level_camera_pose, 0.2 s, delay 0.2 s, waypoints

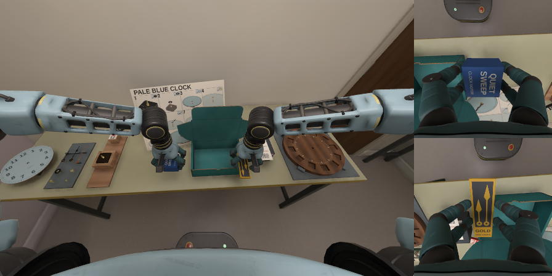R 141 491 260, 0 100 0, -100 0 0, 36, tips 19 -27 130, 19 26 131, -19 26 131, -19 -26 131. L -139 492 260, 0 100 0, -100 0 0, 53, tips 19 34 131, 19 -35 131, -19 -35 131, -19 35 131. Base. Head 0 52. Camera 1462, 0 79 61, 100 0 0
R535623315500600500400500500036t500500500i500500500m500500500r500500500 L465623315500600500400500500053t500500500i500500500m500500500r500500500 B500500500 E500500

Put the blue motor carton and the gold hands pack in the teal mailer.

R535623315500600500400500500033t500502499i500498500m500498500r500503500 L465623315500600499400500499038t500496499i500507499m500507499r500493499 B493423518 E500499
